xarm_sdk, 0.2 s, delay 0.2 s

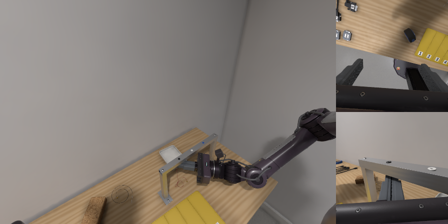R 499 -117 151, 84 55 5, 55 -84 0, 0. L 423 319 344, 0 0 -100, 0 -100 0, 110. Base. Camera 245 194 671, 59 -60 -55, -73 -68 -4
right.set_servo_cartesian([499.0, -117.4, 150.6, 0.3, -87.1, -147.1])
right.set_gripper_position(2)
left.set_servo_cartesian([423.1, 319.2, 344.3, 180.0, 0.1, 0.0])
left.set_gripper_position(850)
base.move(0.0, 0.0, 0.0)

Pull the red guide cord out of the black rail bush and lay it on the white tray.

right.set_servo_cartesian([502.3, -117.3, 147.0, 0.5, -87.1, -158.2])
right.set_gripper_position(0)
left.set_servo_cartesian([423.5, 320.0, 343.9, 179.9, 0.2, 0.0])
